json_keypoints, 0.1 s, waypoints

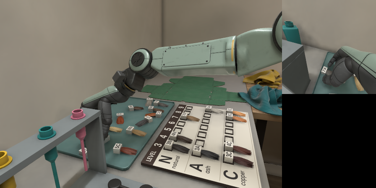R 509 485 854, -28 31 -91, 76 65 -1, 23, tips 19 27 149, 20 85 150, 8 53 89, -14 48 80. Base. Camera -6 514 1149, 89 -32 -32, -35 -94 -3
{"arm": {"points": [542.5, 447.1, 963.3, 492.8, 470.8, 854.5, 525.1, 498.6, 854.2], "thumb": [18.9, 27.0, 149.0], "index": [20.0, 84.9, 150.2], "middle": [8.3, 52.6, 89.1], "ring": [-13.5, 48.1, 79.6]}, "base": [0.0, 0.0, 0.000]}

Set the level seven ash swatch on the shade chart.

{"arm": {"points": [544.3, 450.4, 956.9, 495.6, 477.2, 848.6, 527.6, 503.1, 848.4], "thumb": [19.0, 27.1, 148.6], "index": [19.7, 84.4, 150.1], "middle": [8.2, 52.5, 88.7], "ring": [-13.5, 48.2, 78.7]}}
